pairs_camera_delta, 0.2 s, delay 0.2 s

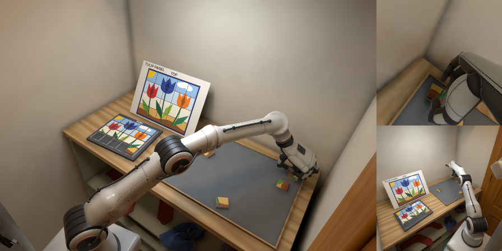R 458 200 1094, 2 71 71, 90 29 -32, 30, tips 23 30 157, 23 102 158, 9 62 105, -14 57 94, -31 55 85. Base. Camera 858, 4 -78 -62

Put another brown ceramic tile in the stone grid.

position x=+2 y=+14 z=+16 rotation rx=-0.1 ry=+0.3 rz=+0.4 grip=+1 thumb thumb_x=+0 thumb_y=+0 thumb_z=+0 index index_x=+0 index_y=+0 index_z=+0 middle middle_x=+0 middle_y=+0 middle_z=+0 ring ring_x=+0 ring_y=+0 ring_z=+0 little little_x=+0 little_y=+0 little_z=+0
